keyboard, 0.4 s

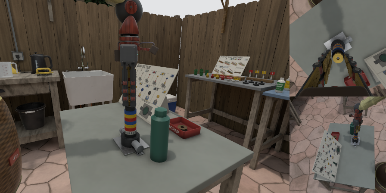R -50 155 519, 0 100 0, -2 0 100, 38. Base. Camera 338, 1 27 96, 100 -2 0

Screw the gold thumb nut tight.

> w1 x38
